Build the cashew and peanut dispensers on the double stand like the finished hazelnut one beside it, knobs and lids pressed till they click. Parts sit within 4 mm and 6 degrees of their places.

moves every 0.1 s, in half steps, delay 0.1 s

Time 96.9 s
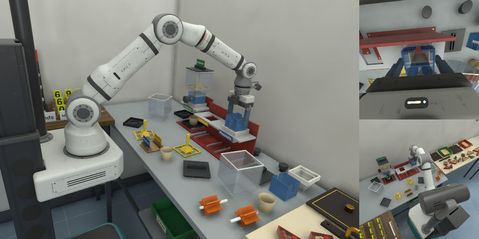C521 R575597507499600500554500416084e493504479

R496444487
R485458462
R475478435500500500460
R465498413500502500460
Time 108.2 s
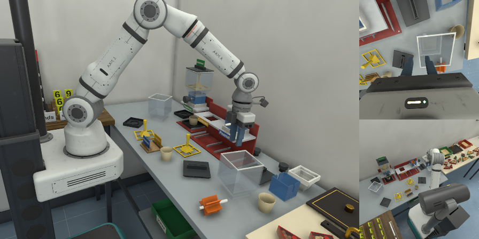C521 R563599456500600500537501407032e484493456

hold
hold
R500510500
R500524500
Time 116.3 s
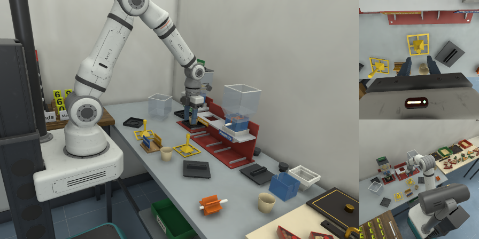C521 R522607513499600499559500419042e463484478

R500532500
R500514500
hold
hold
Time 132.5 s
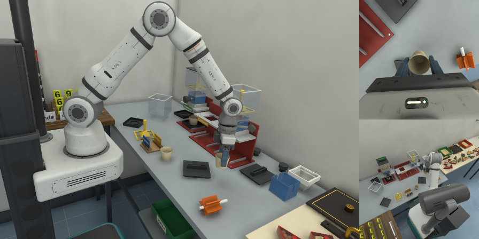C521 R552622462500600499505499400051e488496459

R418486593500446502500
R418486593500446502500
R416484593500444502500
R416484593500444502500
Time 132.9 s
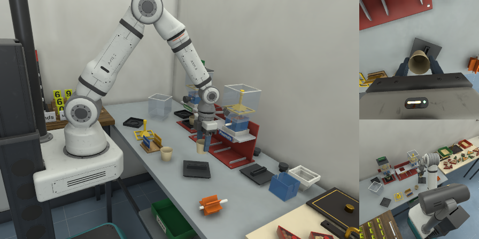C521 R534618482499600499545500411051e476489468

R417484595502446500500
R419484595502446500500
R418486593500446502500
R419486595500448502500
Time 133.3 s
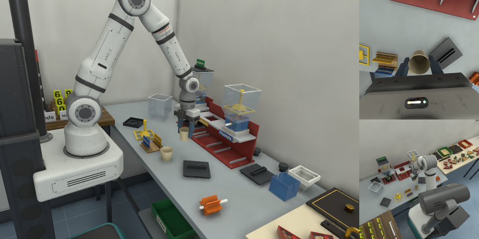C521 R516615502500600499577500436051e464484476

R419486597502452502500
R417486595502462502500
R417488595500474502500
R417488595500486502500
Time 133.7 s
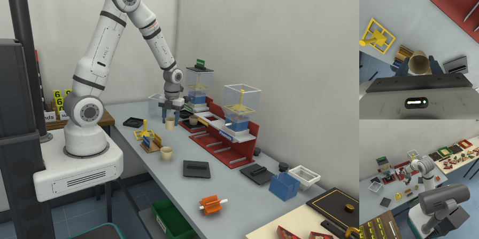C521 R498612522500600499594500467051e454482482

R417490597
R417492597
R419496597
R419500599
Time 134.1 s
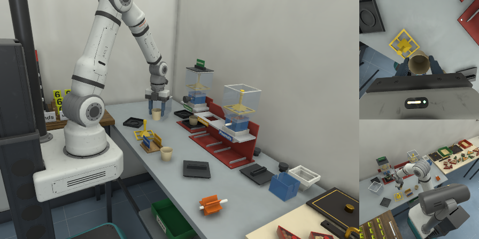C521 R480610542500600499596500473051e447482490

R417504597
R417510597
R419518597
R424532592
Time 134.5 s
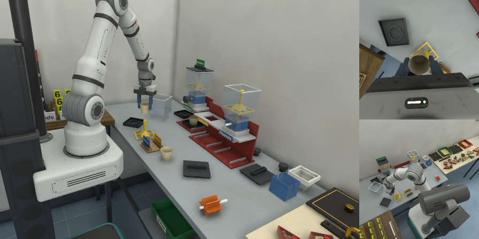C521 R462611562500600499596500473051e441486501

R433548582
R451560559
R472562537
R489550518
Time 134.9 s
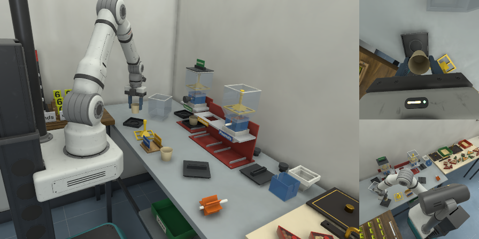C521 R448620578500600498596500473051e437494516

R497534507
R500516502
hold
hold
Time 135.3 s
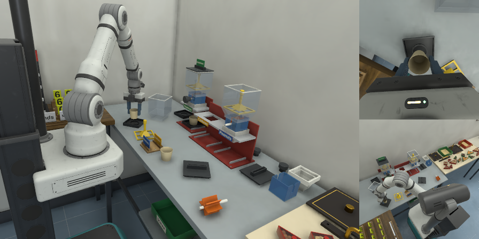C521 R446628581499600499596500473051e437499522

hold
R502512502498500500500
R503526504
R503534504498498500500
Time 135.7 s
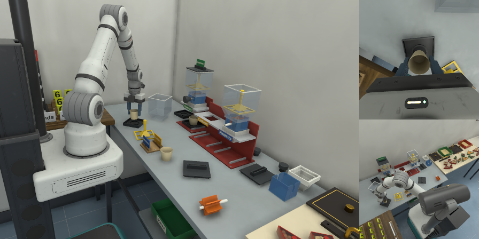C521 R447630581499600498596500473051e437500522

R502532500
R500526500
R500520500
R500510500
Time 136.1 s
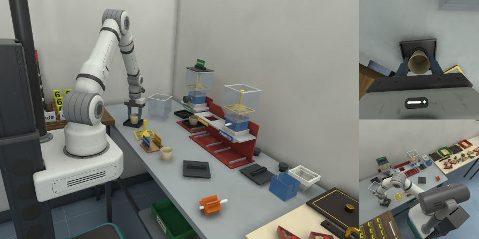C521 R447636581499600498596500474051e438504527

hold
hold
R500500500500500500514
hold
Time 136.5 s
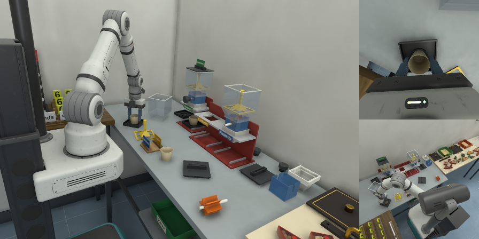C521 R447637581499600498596500474051e438504527

hold
hold
hold
hold
R500482500
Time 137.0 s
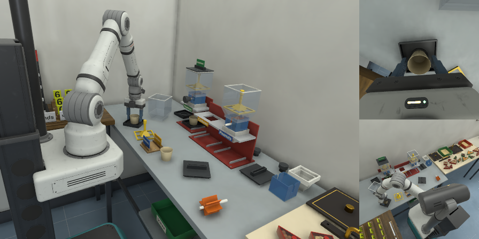C521 R447637581499600498596500474065e438505527

R500462500502498498500
R502446500507492493500
R504442501516484487500
R511452504527470479500
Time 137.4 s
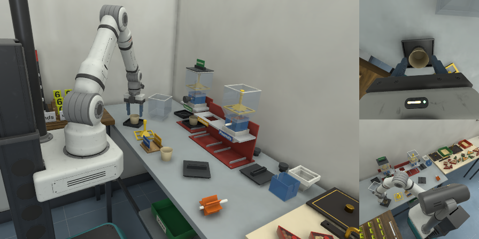C521 R447629581503600502597498478065e437500523

R517466505534458474540
R519478503535454478540
R520484501530456483540
R522490498527458489540
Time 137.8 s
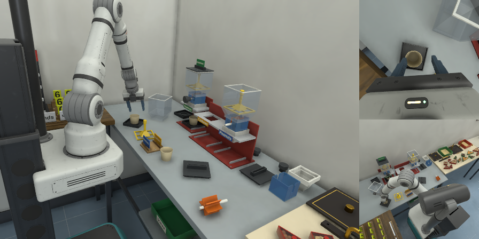C521 R451622582514595528598484506070e434492512

R518498497524458496535
R517502495522460500500
R518504497521460507500
R517506495518458513500
